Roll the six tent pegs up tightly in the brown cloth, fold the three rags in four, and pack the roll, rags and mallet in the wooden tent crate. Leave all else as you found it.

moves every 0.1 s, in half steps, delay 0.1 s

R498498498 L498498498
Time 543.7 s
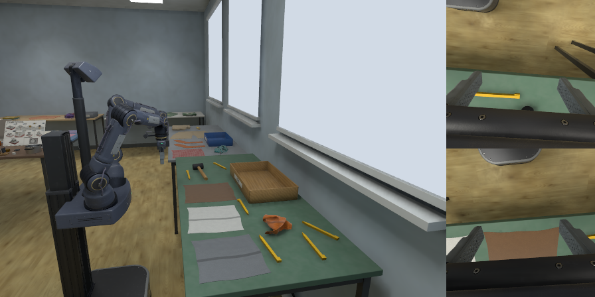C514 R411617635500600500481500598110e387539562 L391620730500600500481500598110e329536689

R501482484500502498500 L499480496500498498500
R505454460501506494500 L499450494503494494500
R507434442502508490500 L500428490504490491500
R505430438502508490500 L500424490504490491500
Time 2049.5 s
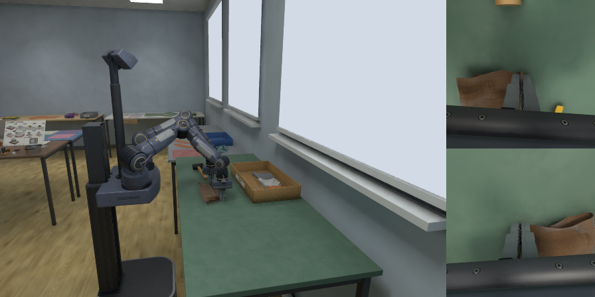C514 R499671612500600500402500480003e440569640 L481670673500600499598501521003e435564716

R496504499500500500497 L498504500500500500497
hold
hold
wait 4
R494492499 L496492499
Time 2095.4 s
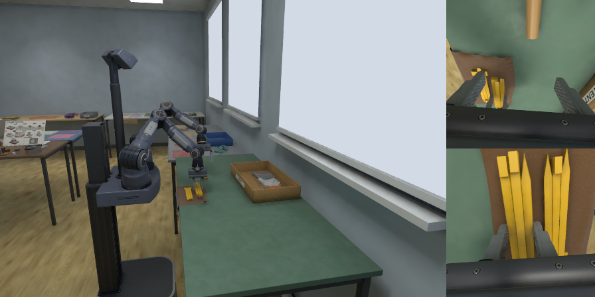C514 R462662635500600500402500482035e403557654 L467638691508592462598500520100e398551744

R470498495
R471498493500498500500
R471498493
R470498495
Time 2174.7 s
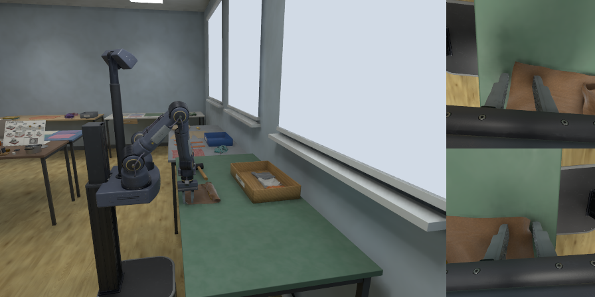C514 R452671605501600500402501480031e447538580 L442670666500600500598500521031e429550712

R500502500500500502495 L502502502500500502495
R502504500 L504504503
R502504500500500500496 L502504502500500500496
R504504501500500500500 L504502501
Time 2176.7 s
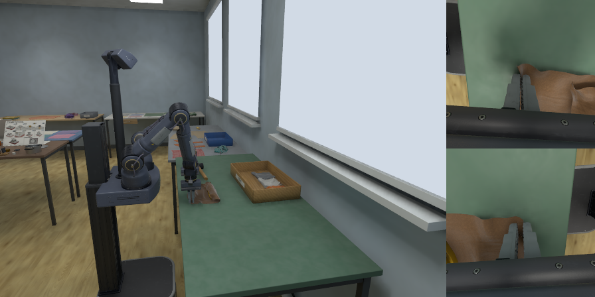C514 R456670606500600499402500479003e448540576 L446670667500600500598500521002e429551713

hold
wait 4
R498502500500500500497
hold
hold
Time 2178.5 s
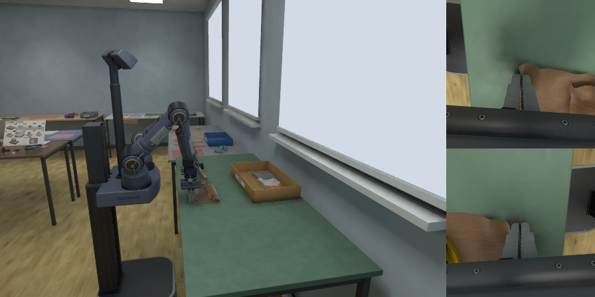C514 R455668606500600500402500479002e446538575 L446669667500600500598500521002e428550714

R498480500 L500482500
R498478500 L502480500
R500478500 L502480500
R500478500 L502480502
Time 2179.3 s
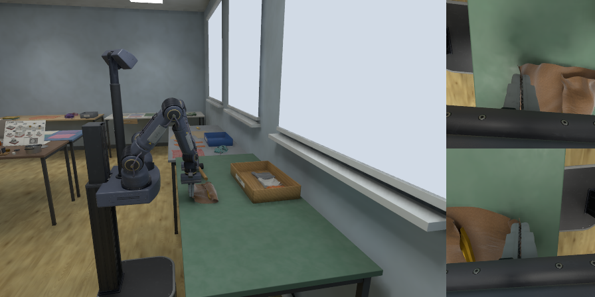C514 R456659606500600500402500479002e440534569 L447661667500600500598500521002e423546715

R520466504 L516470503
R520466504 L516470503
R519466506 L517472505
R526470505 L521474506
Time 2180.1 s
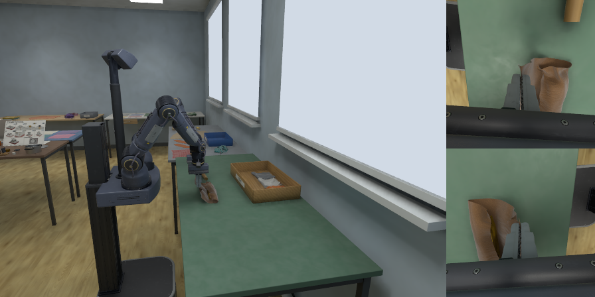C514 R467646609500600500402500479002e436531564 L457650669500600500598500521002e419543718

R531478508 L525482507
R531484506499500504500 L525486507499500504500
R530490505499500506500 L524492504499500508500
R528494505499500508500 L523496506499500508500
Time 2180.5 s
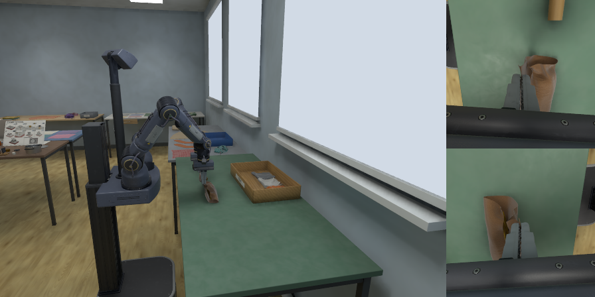C514 R474642610499600499402499479002e438532564 L463646670499600500598501521002e420544718

R528494505499500508500 L523496506499500508500
R528494505499502508500 L523494506499500508500
R526494505499500508500 L522494504499500508500
R516496503 L514496503499500506500
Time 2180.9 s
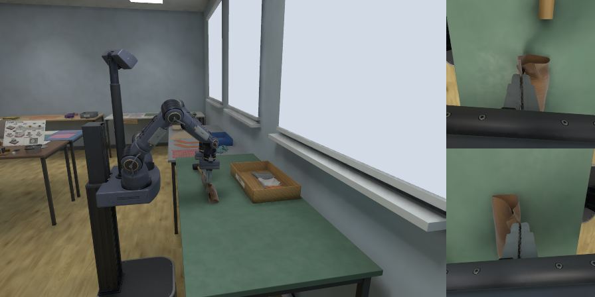C514 R481641611493600499402492480002e442536565 L468645671492600498598508521002e423547718

hold
hold
hold
hold
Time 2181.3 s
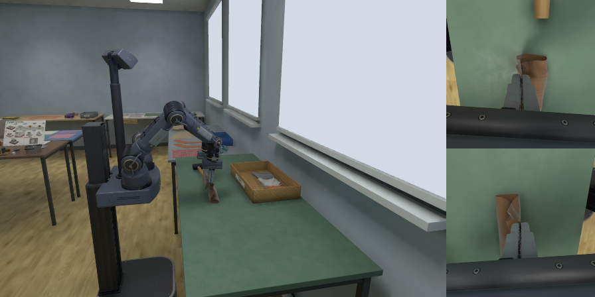C514 R483641612491600498403490479002e444537566 L470645672490599498597511521002e424549718

hold
R498498500
hold
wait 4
R506500501499502504500 L504498501500500502500
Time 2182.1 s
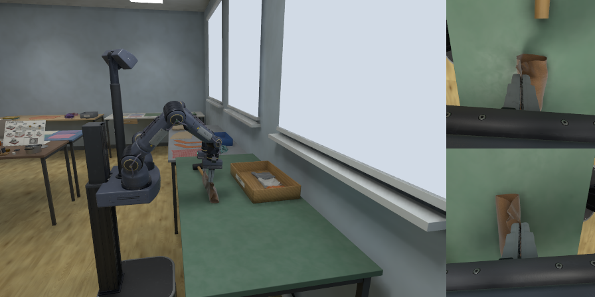C514 R483641612491600498403491479002e444537566 L470645672490599498597511521002e424549718

R514500503499502508500 L510500502499502506500
R517500505496500509500 L514500503498502510500e518526503
R517500505496500509500 L514500503498500510500
R515500505498500510500 L513500504499500508500
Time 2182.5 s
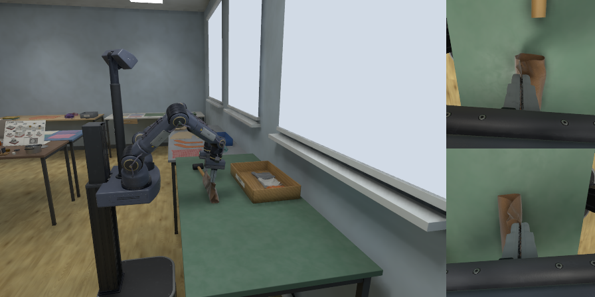C514 R486641613485599497403485480002e447540567 L473645672485599497597515520002e427552718

R516502503499500508500 L512500502499500508500
R516504503499500508500 L512502502499500508500
R516506503499500508500 L512504502499500508500
R514506503498500510500 L512506502499500508500
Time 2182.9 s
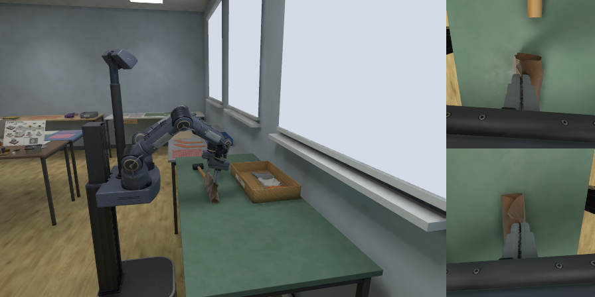C514 R490642613478598496404478480002e451545570 L476646673479598496596522520002e430556718

R514506503498500510500 L510506502499500508500
R514506503497500508500 L510506502499500508500
R514508503497500508500 L511506504498500510500
R517512505498500510500 L513510504498500510500
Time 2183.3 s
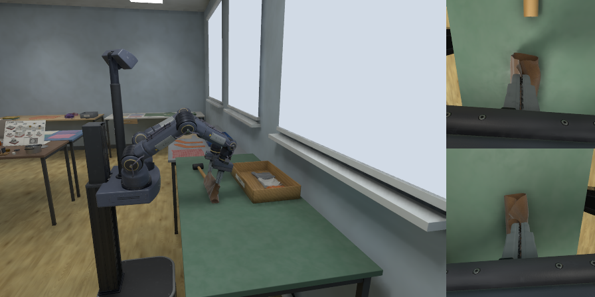C514 R493643614472596494406471481002e455550573 L479647673473596495594528519002e433560716

R521520506498500512500 L516516503498500512500
R524524504498500512500 L518520503497500514500
R522524504498500512500 L518520503497500514500
R522524504497500514500 L518520503498500512500
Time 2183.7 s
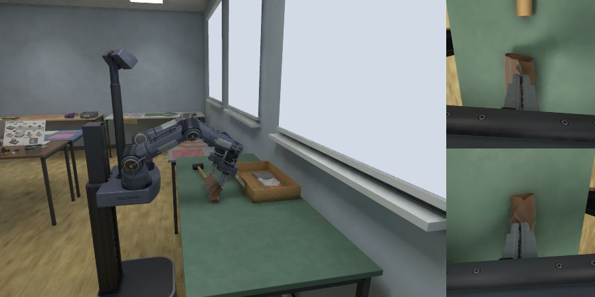C514 R498648615464593492409463482002e461558577 L483651674464593493591537519002e438567713

R521522506496500511500 L516518503498500512500
R513514504497500508500 L510510502
hold
R496498497
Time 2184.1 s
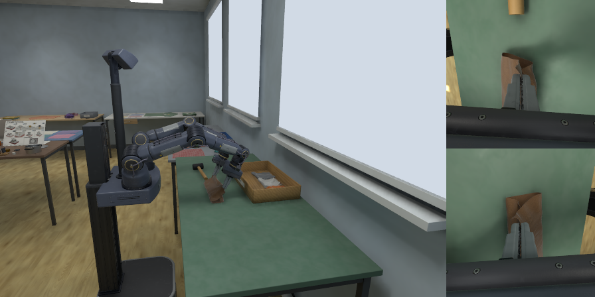C514 R502652616457590490412456482002e465569583 L486654675457590491588543518002e442575709

hold
hold
hold
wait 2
R488488498503500494500 L490492500499500496500
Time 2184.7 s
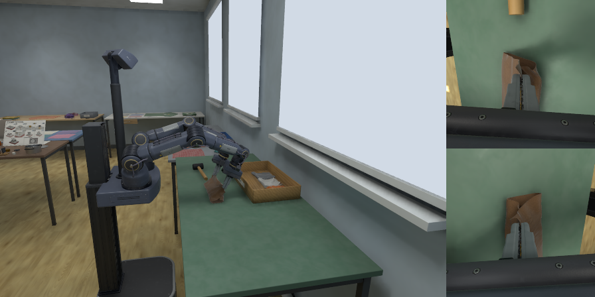C514 R502652616457590491412456482002e465569583 L486654675458590492588543518002e442575709

R476480496504500489500 L482484499502500490500
R470474495504500487500 L476480498503500486500
R470476495503500486500 L476480496503500486500
R474476495503500486500 L478482496502500488500
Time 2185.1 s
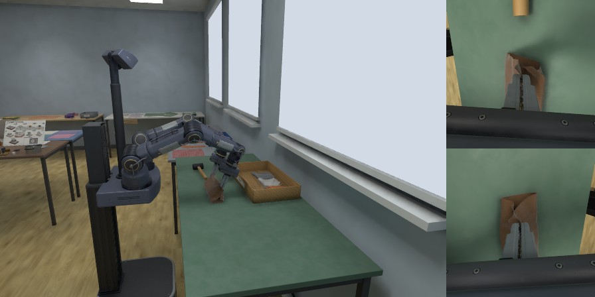C514 R498649615463593493409462481002e462560578 L483652674463593493591537518002e439569712

R472476495504498487500 L478482496502500488500
R467480494505498485500 L474484495503500486500
R463486493503500484500 L469488494503500484500
R461490491503500482500 L467490494503500482500
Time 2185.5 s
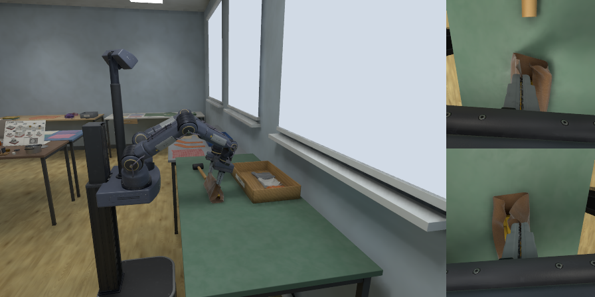C514 R493644614473596495406473480002e455550573 L478648673472596494594528519002e434561716

R463490491505500483500 L469492494503500482500
R461490491505500483500 L469490494503500482500
R461490491503500484500 L469492494503500482500e470468511
R463496491503500486500 L469496494503500486500e476476508
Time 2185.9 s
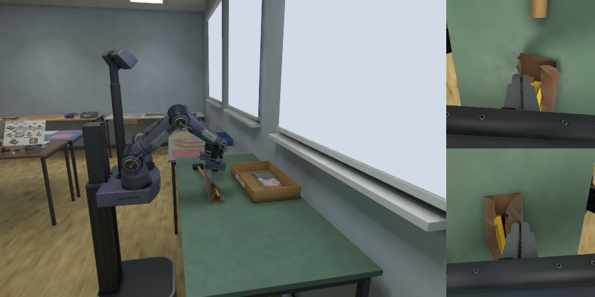C514 R485642613486599498403486479002e447540568 L472647672485599496597515520002e427552718

R467502494502500490500 L470502495502500490500e483482503
R469504494502500490500 L472504495502500490500e486484499
R469504494501500492500 L472504495503500492500
R469504492501500492500 L470504495503500492500
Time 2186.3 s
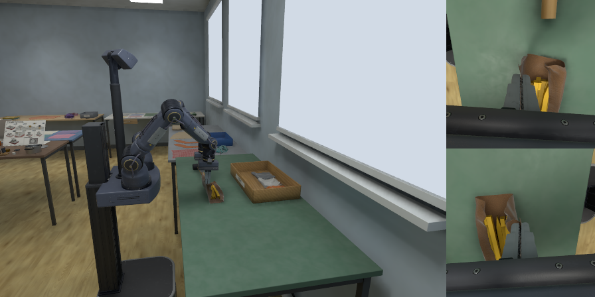C514 R478643611495600499402495479002e441535565 L466647671494600498598506520002e422547719

R467506492501500492500 L471504493502500490500
R467510494502500490500 L472508495502500490500
R469516494502500490500 L472514495501500492500
R469520494501500492500 L472516495501500492500
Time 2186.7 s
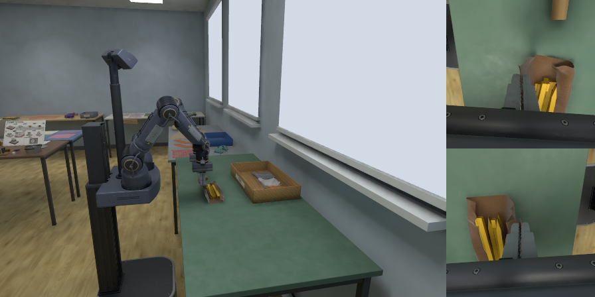C514 R471644610501600501402501479002e436531565 L460648670501600500598499520002e419543718

R469522492501500492500 L472516495502500490500
R467520492502500490500 L470518495502500490500
R469520492502500490500 L470518495501500492500
R472524495502500490500e502498513 L474518495501500492500
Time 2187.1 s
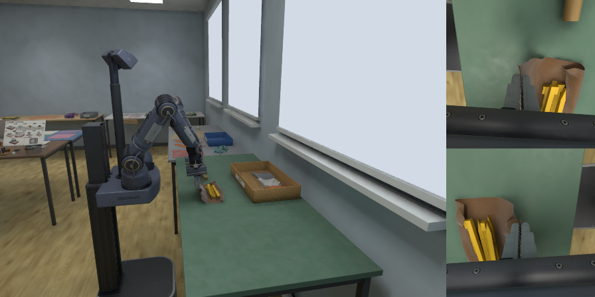C514 R465649608508600502402508479002e434529566 L454652668507600501598493520002e418541716

R476528496501500492500e507502520 L478522496502500490500
R476528496501500492500e507500530 L480524496504500491500
R479528494502500490500 L480522496504500491500
R479528494502500490500 L480522496501500492500
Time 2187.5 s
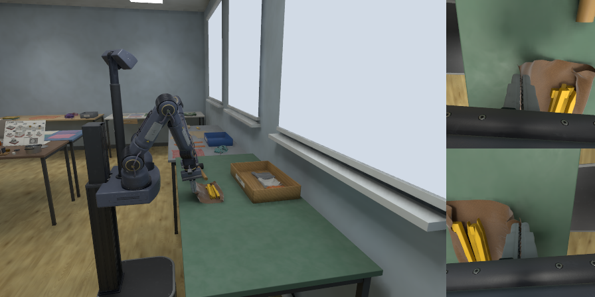C514 R460655607514599503403514479002e435529570 L450657668514599502597486520002e419540712

R478528496502500490500 L480524496501500492500
R482524497 L484522497501500492500
R486522497501500496500 L490520498501500494500
R489524496501502496500e530522501 L492520499501500496500
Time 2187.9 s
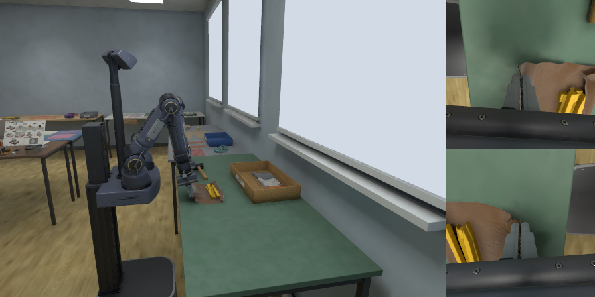C514 R456661607520598505404520479002e436529581 L446662667520598503596480519002e422540708

R491522496501500494500e532526492 L492518499501500496500
R492520497501500494500 L492516499501498494500
R492520499501500494500 L492516499
R494512501 L494510499503500496500
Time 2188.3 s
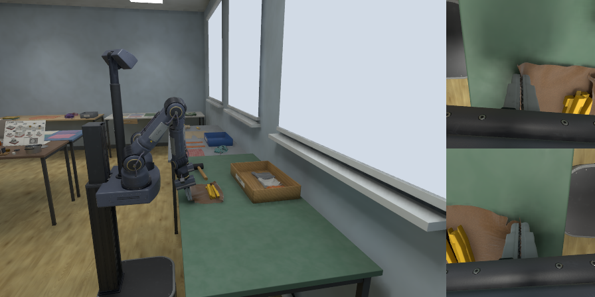C514 R454666606523597505405523480002e443534579 L445666666523597504595477520002e426543706

hold
hold
hold
hold
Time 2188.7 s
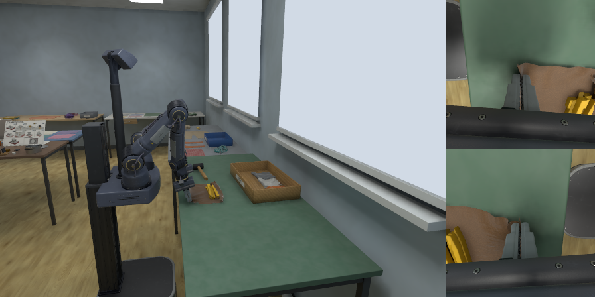C514 R453667606524597505405525480002e445537578 L444668666524597505595475520002e428545706

hold
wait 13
R498498500500500500510 L498498500500500500510
R498496500500500500520 L498498500500500500520
R496496499 L496496499
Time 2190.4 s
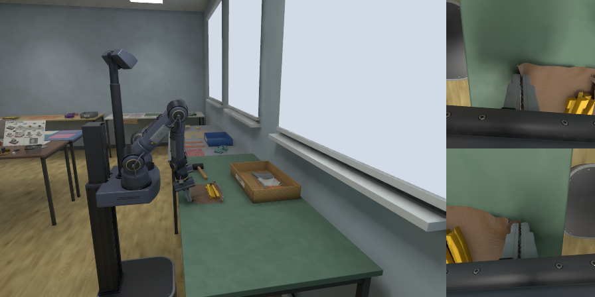C514 R453667606524597505405525480002e445537578 L444667666524597505595476520002e428545706

R492494499500500500524 L492494499500500500520
R490488498 L490488498
R490482498502500500513 L488480498500500500504
R488474498 L488472498
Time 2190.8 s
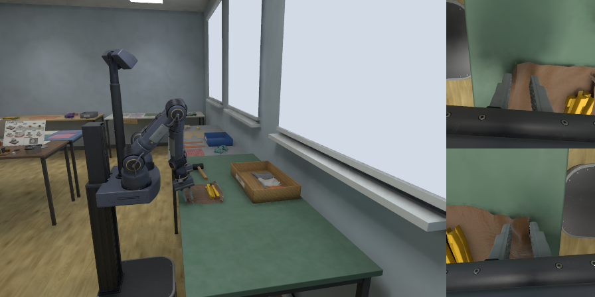C514 R452666606524597505405525480030e444535578 L443666666524597505595476520030e427544705

R490468498 L490470498
R494478499 L494480499
L498492500
hold
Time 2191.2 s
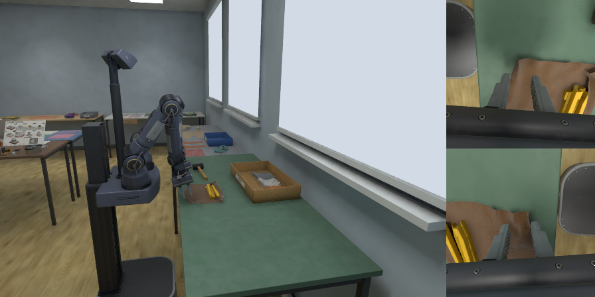C514 R451661605524597506405525480030e437530577 L442661666524597505595476520030e422539706

hold
R510494500497500504500 L510494502499500504500
R522488502497500508500 L522486504499500506500
R533482508497500506503e474482530 L530482505497500508503
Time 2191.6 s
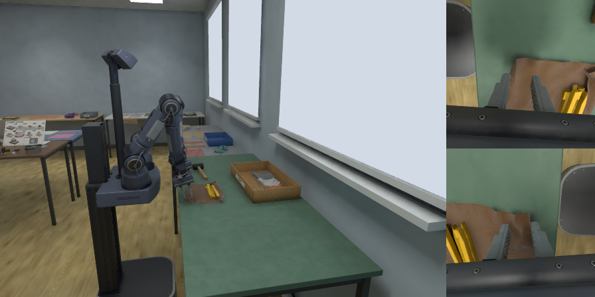C514 R453660605522597505405523480030e436529579 L444660666522597505595478520030e422539706

R537482509499500506500 L530484505497500508500
R537482507499500508504 L532484504499500508504
R537482507498500512500 L536480503498500510500
R539480507496500511503 L538478503498500510503
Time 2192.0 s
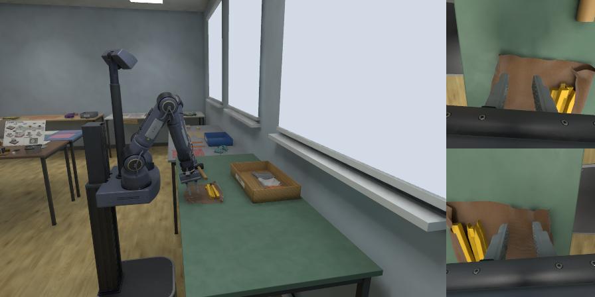C514 R461657607517599503404517480034e434527578 L451657667516599503597484520034e419538709

R541482508496500511500 L540482505498500510500
R543484510498500510503 L540486505498500510503
R545490508499500508500 L542490506499500508500
R547494509499500506503 L544494506499500506504
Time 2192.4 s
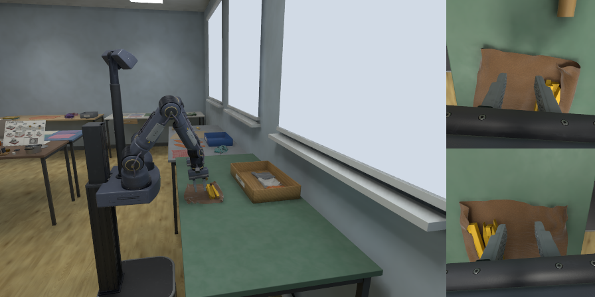C514 R470653609509600501403509480040e438531570 L460653668509600502598491520040e420541713

R549496509499500504500 L546496506499500504500
R549498509499500504504 L546498506499500504503
R547498509499500506500 L544496506499500506500
R547496509499500506503 L544496504499500506503
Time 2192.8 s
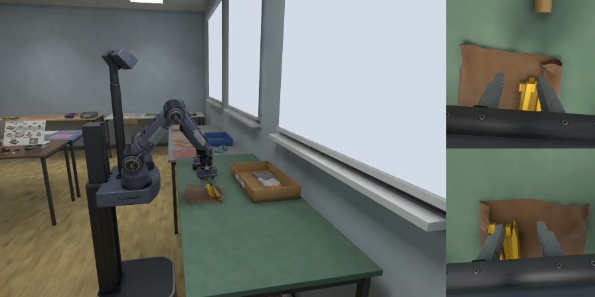C514 R481653611505600500402505479047e443536570 L470653669505600501598495520047e424546714

R549496509499500506500 L546496504499500506500
R547496509499500504500 L544496506499500504500
R531498506500500502500 L530498505
L510498502500500500500
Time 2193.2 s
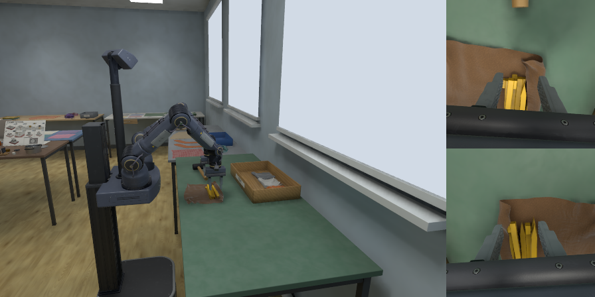C514 R491652613500600500402500479050e449541570 L479652671500600500598500520050e428551714

L498498500
hold
R500498500500500500494 L498498500498500500493
R497500514 L490500498492500499500
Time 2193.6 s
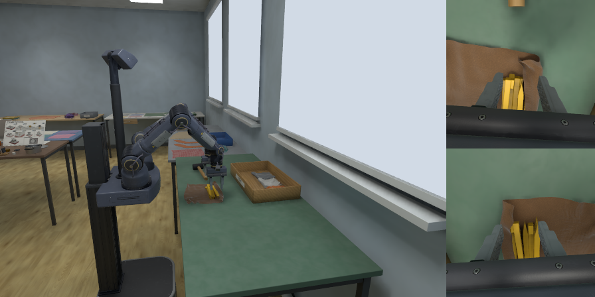C514 R492652613500600500402500479050e449542571 L480652671500600500598500520050e429552714

R494504533500500500488 L478500496486500497486
R492504545 L470500495482500497500e479502537
R494504546500498500493 L470500495482500497493e476504540
R492506543 L470500495482500497500
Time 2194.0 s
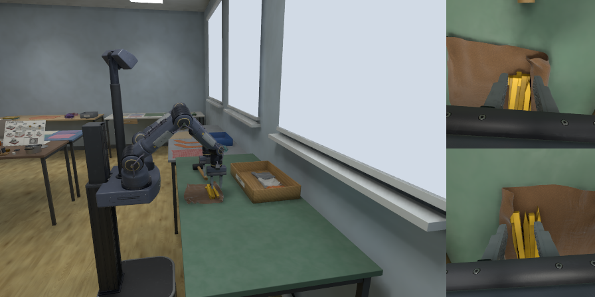C514 R491653620500600500402500479033e451543574 L476652670502599490598500520030e426551719

R492506543500498500495 L471500491480500496490
R492508541 L472504489482500497500
R493514539500498500496 L474508487482498497491
R495520538 L476508485483500495500
